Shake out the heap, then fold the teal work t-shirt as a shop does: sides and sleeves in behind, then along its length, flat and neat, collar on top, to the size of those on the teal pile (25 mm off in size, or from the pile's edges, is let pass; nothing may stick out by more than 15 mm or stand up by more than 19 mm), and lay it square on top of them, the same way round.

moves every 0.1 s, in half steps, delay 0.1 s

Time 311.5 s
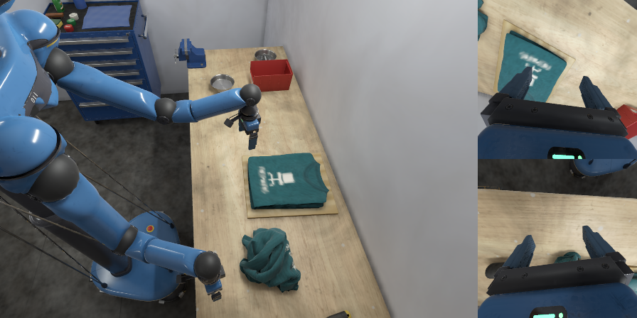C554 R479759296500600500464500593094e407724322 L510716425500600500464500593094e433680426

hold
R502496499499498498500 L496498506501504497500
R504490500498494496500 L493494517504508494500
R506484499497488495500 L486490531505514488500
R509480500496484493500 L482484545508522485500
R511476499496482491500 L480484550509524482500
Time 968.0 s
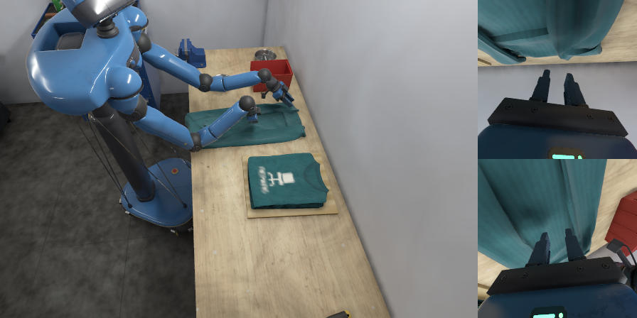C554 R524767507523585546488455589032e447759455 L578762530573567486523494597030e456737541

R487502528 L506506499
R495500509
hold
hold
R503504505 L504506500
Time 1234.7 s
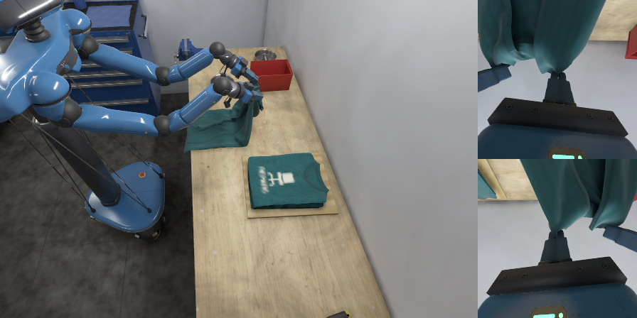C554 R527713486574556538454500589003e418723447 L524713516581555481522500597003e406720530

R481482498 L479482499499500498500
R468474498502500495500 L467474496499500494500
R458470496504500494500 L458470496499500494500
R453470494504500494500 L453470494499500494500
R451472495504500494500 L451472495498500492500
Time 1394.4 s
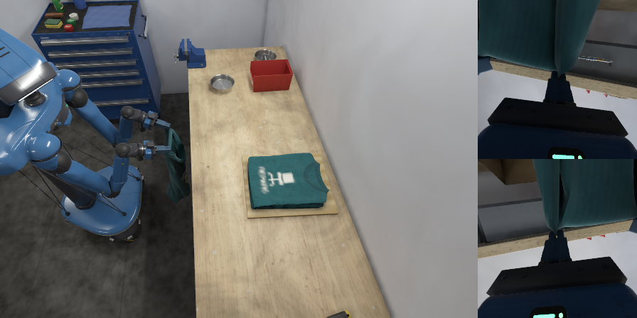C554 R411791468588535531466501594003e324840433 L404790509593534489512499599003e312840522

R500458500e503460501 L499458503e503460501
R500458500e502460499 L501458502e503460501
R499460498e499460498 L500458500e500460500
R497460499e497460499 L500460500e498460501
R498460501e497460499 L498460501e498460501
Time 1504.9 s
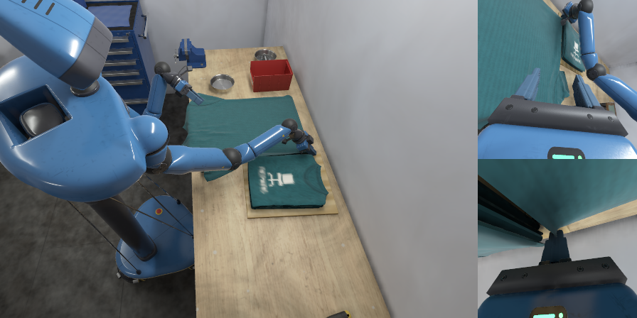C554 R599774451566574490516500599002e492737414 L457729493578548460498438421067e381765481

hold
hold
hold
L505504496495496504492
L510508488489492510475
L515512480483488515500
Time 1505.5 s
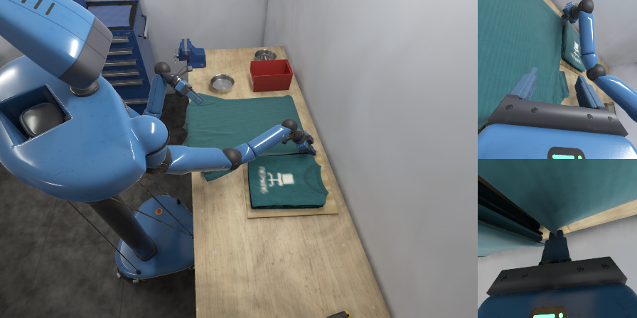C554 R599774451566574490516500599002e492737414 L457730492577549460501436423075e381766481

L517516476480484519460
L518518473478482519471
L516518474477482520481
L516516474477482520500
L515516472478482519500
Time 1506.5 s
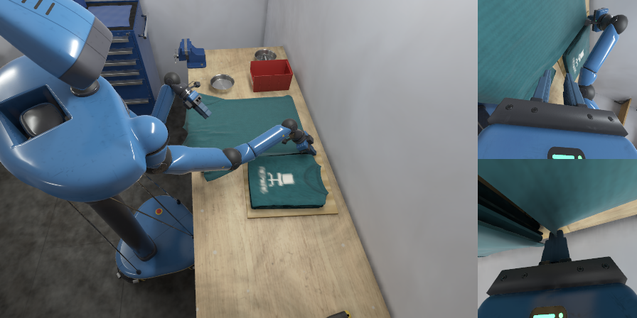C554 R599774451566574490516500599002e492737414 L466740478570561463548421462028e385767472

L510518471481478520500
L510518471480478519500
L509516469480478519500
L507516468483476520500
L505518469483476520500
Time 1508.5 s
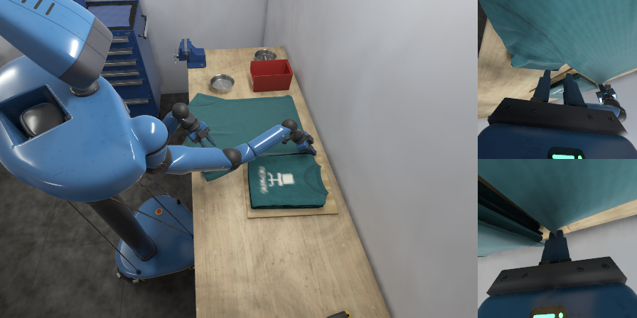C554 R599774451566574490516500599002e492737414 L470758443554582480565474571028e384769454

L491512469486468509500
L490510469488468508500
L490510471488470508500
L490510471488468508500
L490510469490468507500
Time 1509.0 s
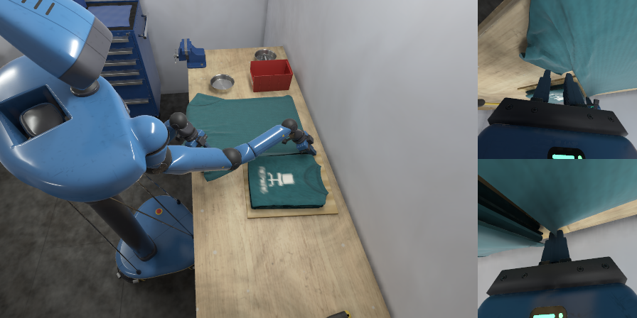C554 R599774451566574490516500599002e492737414 L468762436552584485545487588028e382769451

L489510472489470505500
L491506482493478504500
hold
L499500498
hold
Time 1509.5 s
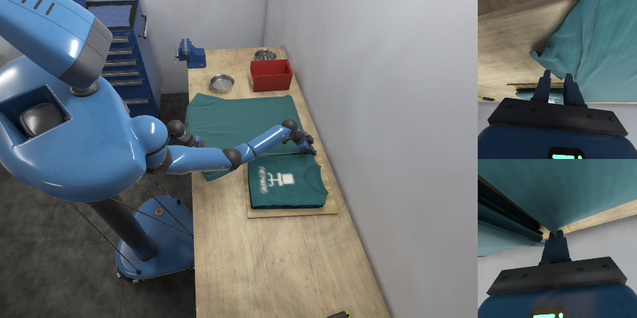C554 R599774451566574490516500599002e492737414 L466764430551585491524495597028e380770449

hold
L504504494498504501500
L509510487496508502504
L513516480495514504500
L513524476495518504505
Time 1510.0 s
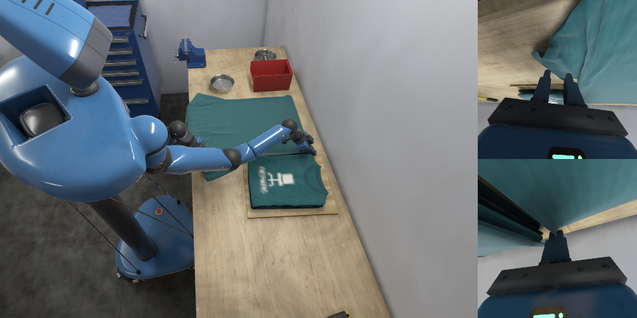C554 R599774451566574490516500599002e492737414 L467765428550586487528498596028e381769449

L512528474497522504500
L508528476500526504506
L505530482500522504500
L501532488501516502500
L499530494501510502500
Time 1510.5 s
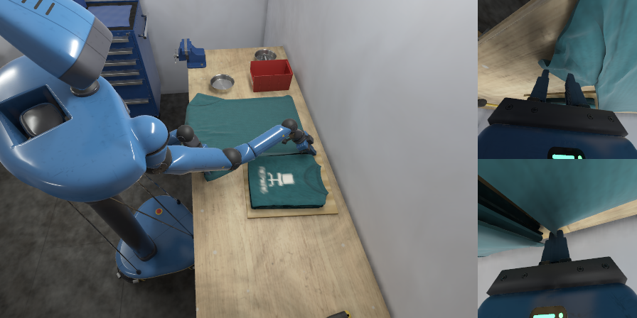C554 R599774451566574490516500599002e492737414 L470775422542588477548500588034e381769449

L499522498501504502500
L500512500501500502500
hold
hold
hold
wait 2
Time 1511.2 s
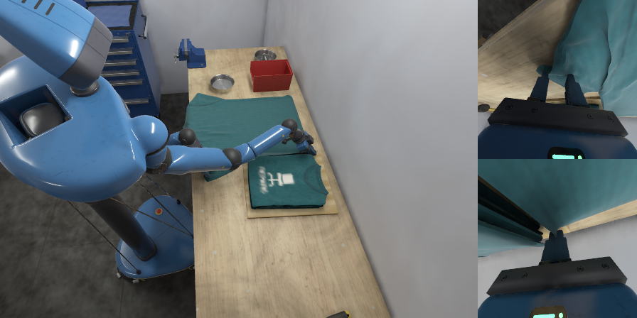C554 R599774451566574490516500599002e492737414 L470778422541588476550500587034e380770450

L498500501
L500502500
L500502500500500500490
hold
hold
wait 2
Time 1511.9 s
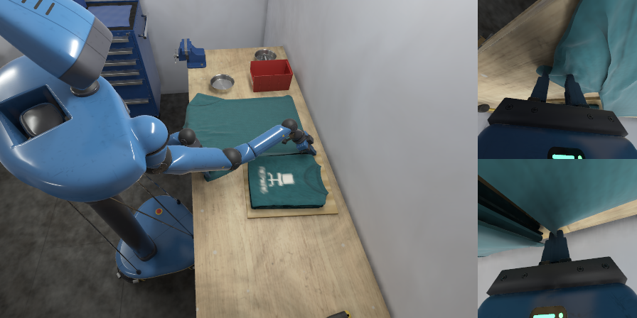C554 R599774451566574490516500599002e492737414 L470778422541588476550500587026e380770450

L499500498500500500497
hold
L500502500
L500502500500500500490
L500500500
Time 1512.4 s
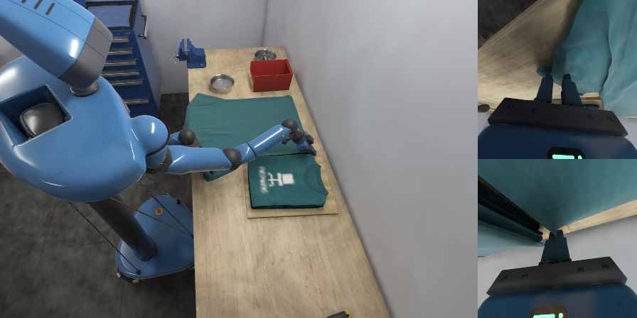C554 R599774451566574490516500599002e492737414 L470778422541588476550500587021e380770450

hold
hold
L500500500500500500495
L500500500500500500495
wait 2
L500502500
hold
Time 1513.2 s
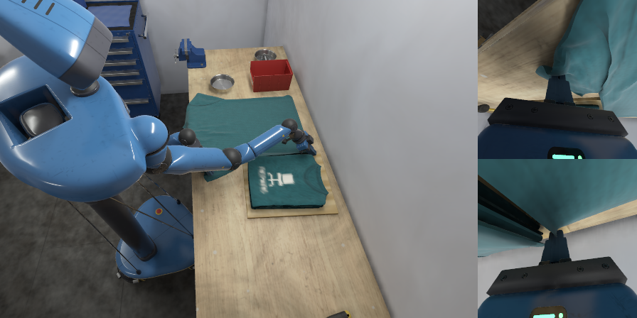C554 R599774451566574490516500599002e492737414 L470778422541588476550500587002e380770450

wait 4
L497500499
hold
L500500500
hold
L500500500
L500502500
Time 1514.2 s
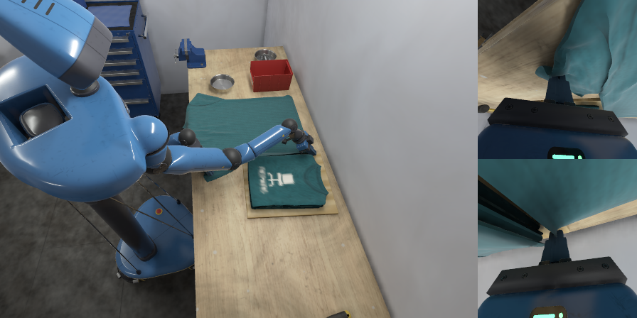C554 R599774451566574490516500599002e492737414 L470779422541588476550500587002e380770450

hold
hold
hold
hold
hold
hold
L500502500
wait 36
L501486502
L500472504499500498500
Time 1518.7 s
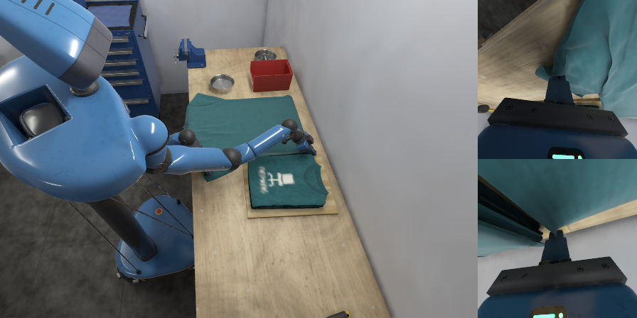C554 R599774451566574490516500599002e492737414 L470778422541588476550500587002e380770450

L502464504
L499466503501500497495
L501478502
hold
hold
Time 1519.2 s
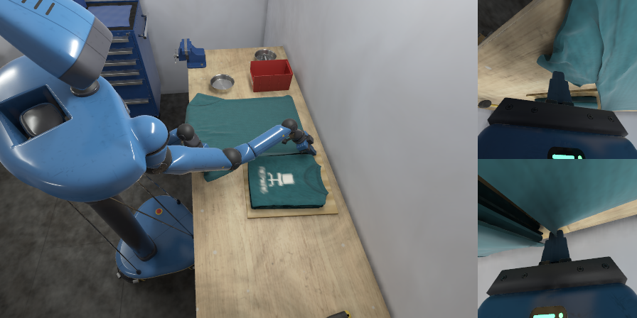C554 R599774451566574490516500599002e492737414 L470771423542587476550499587000e383769449

hold
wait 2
L487494502500502500520
L477490502498506501539
L475488503498506501500
L478490504500506500540
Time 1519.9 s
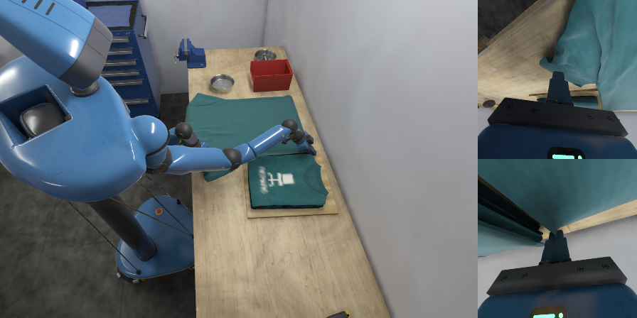C554 R599774451566574490516500599002e492737414 L467770423541587475552500585005e382769450

L481508502501508502530
L486528503502508504500
L492530502502506504500
L496526502
L498524501501500502500
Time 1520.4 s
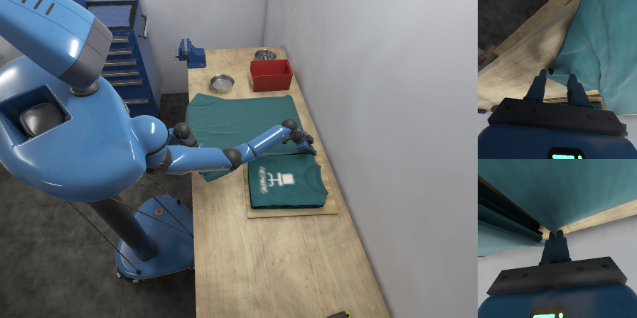C554 R599774451566574490516500599002e492737414 L463774424538588473557500582042e378770451

L498522501
L498512501501500502500
L500504500
hold
hold
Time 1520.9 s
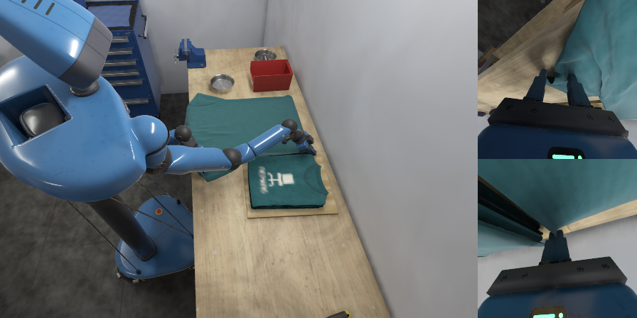C554 R599774451566574490516500599002e492737414 L463778424537589474557501582042e376771451

hold
L501502502502500499492
L502504504500500500490
L502504504500500500490
L503502505
L503502505500500500490
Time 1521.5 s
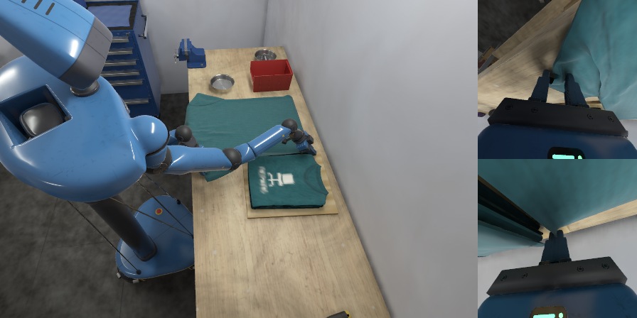C554 R599774451566574490516500599002e492737414 L463779425537589474557500582032e376771451

L502502504500500500490
L501500502500500500490
L500500500500500500490
L500502500500500500494
L500502500500500500494
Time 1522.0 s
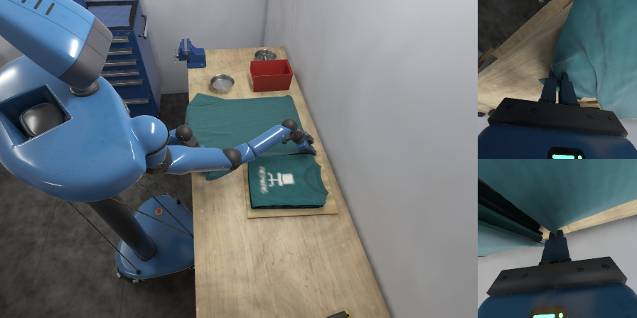C554 R599774451566574490516500599002e492737414 L464779426537589474557500582006e376771451

hold
hold
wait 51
R500494500 L500490500
R499490503500498500500 L500476500499498498500
R500484504500496500500 L500460504497498495500
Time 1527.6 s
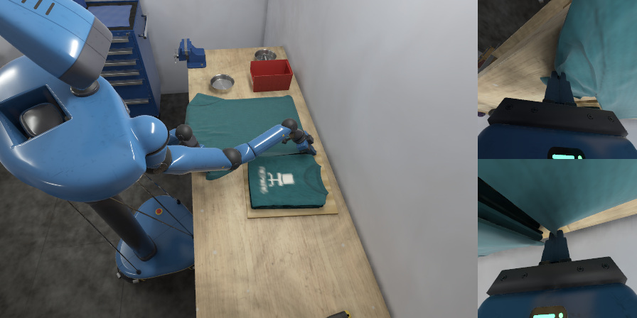C554 R599773451566574490515500599002e493737414 L464778426537589474557500582004e376771451

R498480505500494500500 L499450507495498494500
R499476507500492500500 L501448511494498492500
R498478510499490498500 L502448513492498488500
R500478513499490498500 L500448518491498486500
R499478516500490500500 L499448521491498486500
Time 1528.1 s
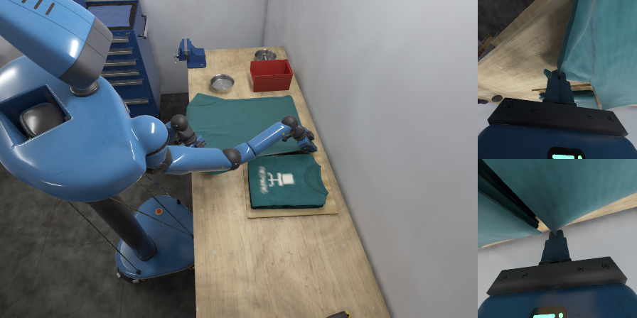C554 R598767453567574494508500600002e492737414 L464764428545584470555500583004e379770452

R499476521502490499500 L499450525491498486500
R499478521501490497500 L498452528491500486500
R499480521499490498500 L499454530491500486500
R498480523499488498500 L498458532491498486500
R499480525501488497500 L498464532492498488500
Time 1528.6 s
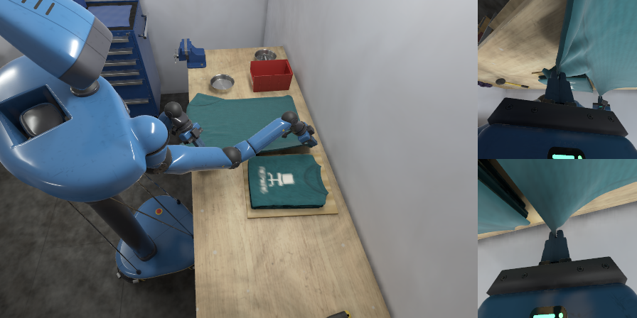C554 R598762458568573501498500600002e493736415 L463751436556574463554500584004e381770455

R498482528502488499500 L497466535493500490500
R497482530502486499500 L498466537495500489500
R496484533499486498500 L497468539495500489500
R496484538499486498500 L496470542493500490500
R497484539501486497500 L496472546492500488500
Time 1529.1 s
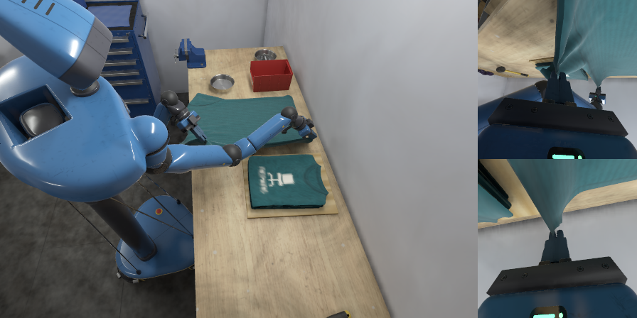C554 R597757467568572510486500599002e493734417 L463742446563566459554500584004e382769460

R498486541501486497500 L497474548492500488500
R495488540501488497500 L497478548493500490500
R495490536501490497500 L497482539496500493500
R497492526502492499500 L498488528497500495500
R499494512 L498494514
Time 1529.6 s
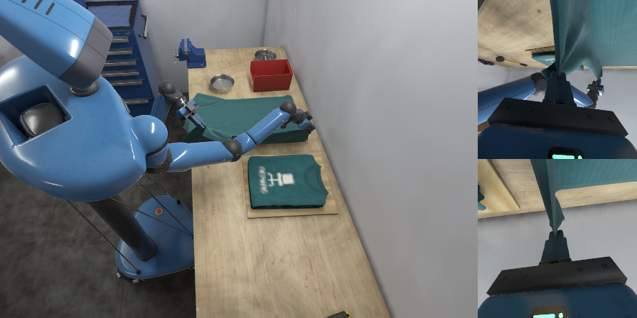C554 R597754478569571518475500597002e493730421 L462735458569557455554500584004e382769465

R499498503500498500500 L500498504
hold
hold
hold
hold
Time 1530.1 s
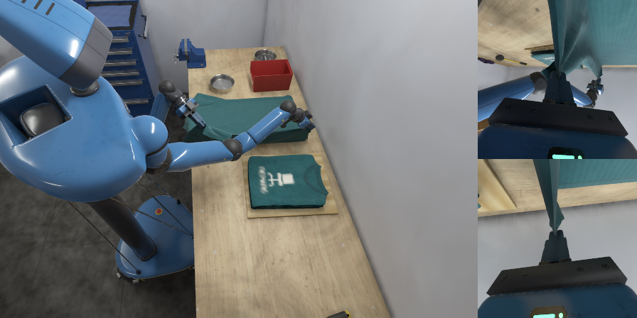C554 R596753478568571519474500596002e493730421 L462735460569556455554500584004e382769466

hold
hold
hold
hold
hold
hold
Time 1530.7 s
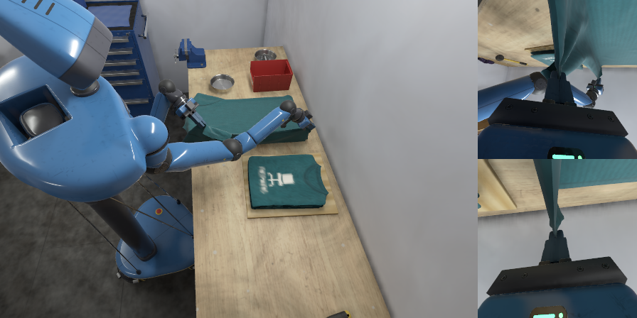C554 R596753478568571519474500596002e493730421 L462735460569556455554500584004e382769466

hold
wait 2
R499500507500498500500 L498500510
R498500514500496500500 L496502524
R497502521500496500500 L493504537
R498502528499494498500 L491508546
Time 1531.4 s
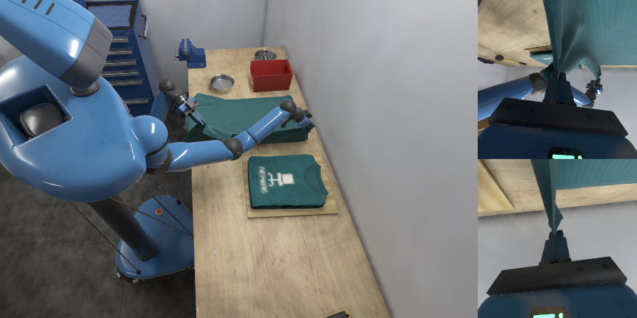C554 R596754480568571520472500596002e493729422 L461736463569556455554500584004e381769467

R496504529499492498500 L492510548499498498500
R494506529502492499500 L494512547
R495510527502492499500 L495514545
R496510524501492497500 L494516543
R498512523501492497500 L493520541504500503500
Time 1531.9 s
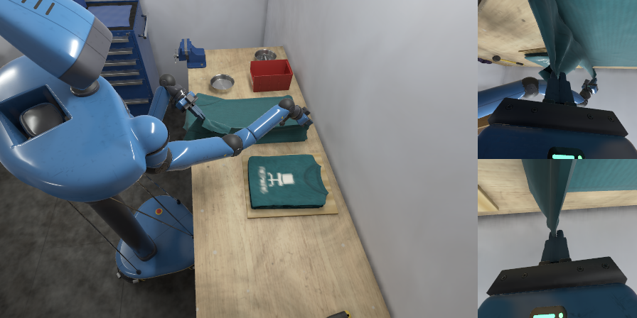C554 R595756488567570525466500594002e494726425 L459739476570556455554500584004e379769471

R497514521501492497500 L493524541504498505500
R495516522501492497500 L495528540503496505500
R495520522502492499500 L494532538504498507500
R496522520502492499500 L495536536505498506500
R495524518501492497500 L496538533505496506500
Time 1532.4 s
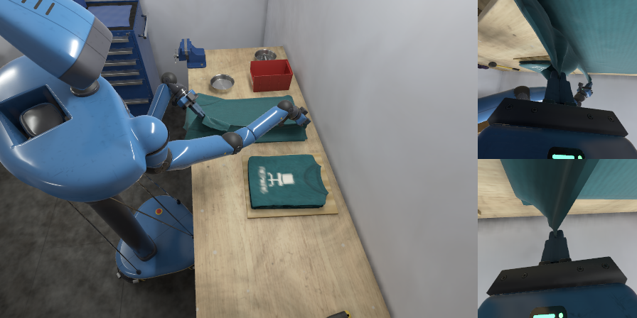C554 R595761494567568530459500591002e493725426 L458747487568560458552500585004e378768473

R494524516501492497500 L495540531506496508500
R496524515501492497500 L494540529504496509500
R497524512501494497500 L495542527505496511500
R498522510502494499500 L496544524508498512500
R498520510502494499500 L495544522508498512500
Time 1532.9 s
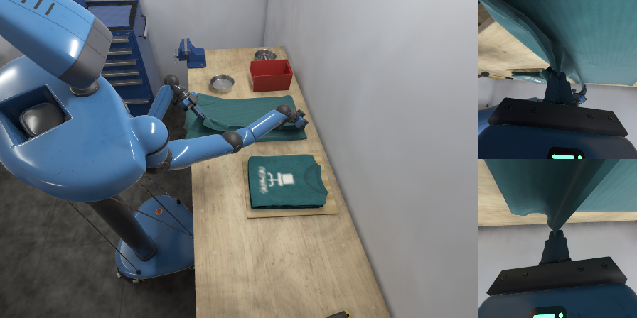C554 R594768499566566535453500588002e493724427 L457758496564568463550500587004e376769473

R499520507 L497544521507496510500
R498518505500496500500 L497536517504496509500
R499512503 L498526510504498507500
L498514505
hold
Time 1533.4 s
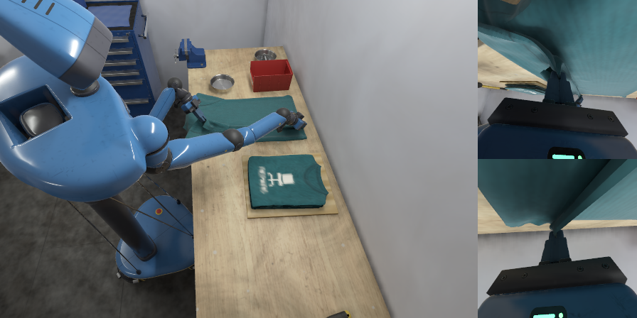C554 R593772500565566538450500587002e494721428 L456768500559574468548500588004e375769472

hold
R498500501
hold
hold
hold
R500490496 L503486492498500496500
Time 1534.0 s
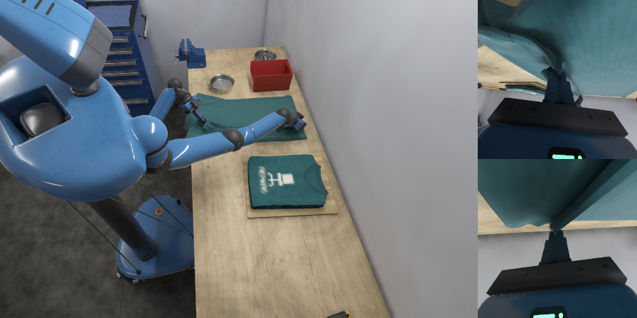C554 R593773500565566538450500587002e494721428 L456768500559574468548500588004e375769472

R500482491499502498500 L505472482496502493500
R502478486500504500500 L504460471496504491500
R503472483500506500500 L504452462495504489500
R503468479498508501500 L506450457494504487500
R502472477499508503500 L507452454492504488500
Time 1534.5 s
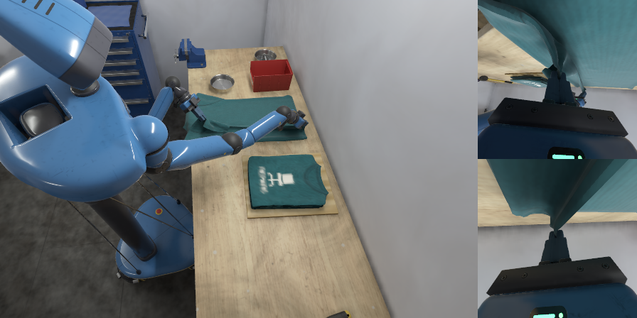C554 R594767497566566535453500588002e493725426 L457759493563568464550499587004e375769472

R504470476499508503500 L508454452493504490500
R505472473497510504500 L507456450494504492500
R506476471497512504500 L505460446494504492500
R505478469499512503500 L507466446496504491500
R504480467499512503500 L508472443
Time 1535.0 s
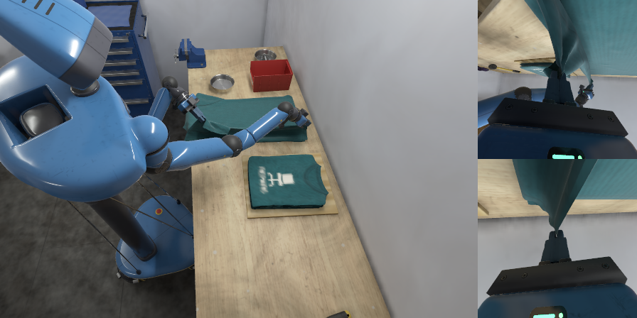C554 R595759490567569528461500592002e493727425 L459747479568560458553500585004e376769470

R504484462499512503500 L507476441
R506486462499514503500 L506480439
R506488462498514501500 L505484437501500502500
R504492462500512500500 L506490439502500504500
R504498462501512502500 L506498439503500505500
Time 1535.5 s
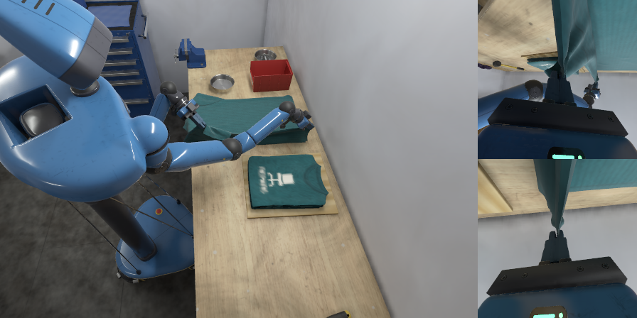C554 R596756480569570519473500596002e493730422 L461742463568560458553499585004e378770466

R505502464499512503500 L504508440504502509500
R504504467498512501500 L504516440505502511500
R503508470498512501500 L504522440507500510500
R502510472501512502500 L503528443507500510500
R501508475501510502500 L503530447508500512500
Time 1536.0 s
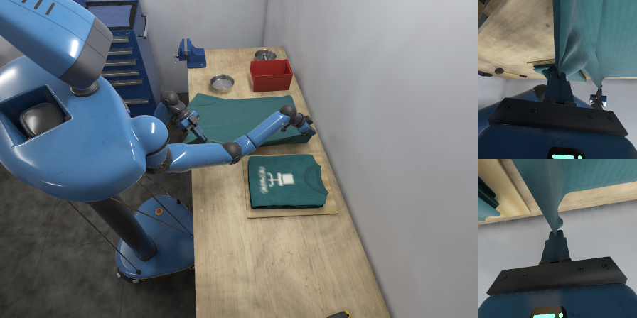C554 R597757470569571511485500599002e493733419 L463747445561569461554500584004e380770459

R502510477498508501500 L503534452508502512500
R503510479498508501500 L504540454508502512500
R502512481501506502500 L503546456509502514500
R500510482501506502500 L502548459509502514500
R500510482499506503500 L502548459507502514500
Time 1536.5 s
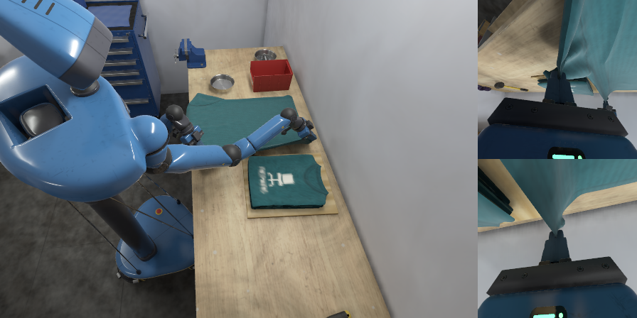C554 R598760465569572506491500600002e493734417 L464757433553578466555499584004e379770454

R501510484498506501500 L502548459509500514500
R502510486500504500500 L501546462509500514500
R500510491500504500500 L500538469507500510500
R501506493 L501528479505500506500
R501502497500502500500 L499514489503500505500
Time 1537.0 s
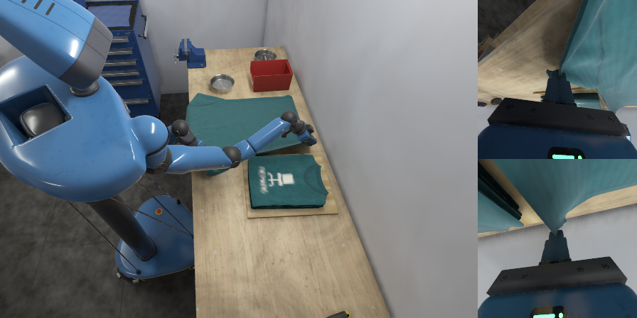C554 R598763461568573503495500600002e492735416 L465769423543586472555499584004e379770451

hold
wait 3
L500500500
hold
L500498500499500498500
R498498501 L498490505498500496500
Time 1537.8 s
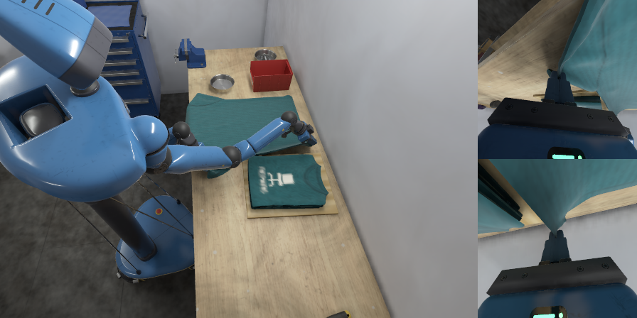C554 R598763461568573503496500600002e492735416 L465770422542587473555500584004e379770450

R499496503500498500500 L498478514496502495500
R498496505500496500500 L498466523494502492500
R499494507502496499500 L499460530492500488500
R498494510502496499500 L496458533491500486500
R499492512500496500500 L494458534492500488500
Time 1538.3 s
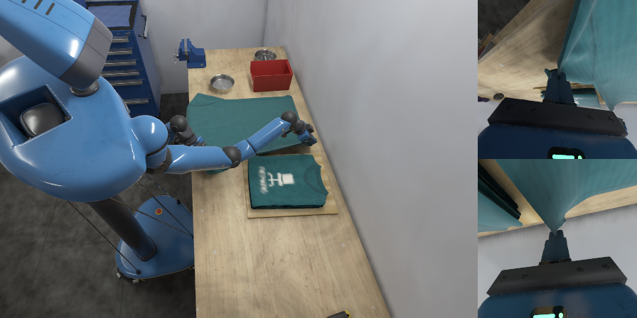C554 R598762462568573504494500600002e492736416 L464764427547582469556500583004e379770452

R498490514500494500500 L495458536493500490500
R497490517500494500500 L498458537493498490500
R498490519499494498500 L497460539493498490500
R498490519501494497500 L496464542493498490500
R497490521501494497500 L496468542495498489500
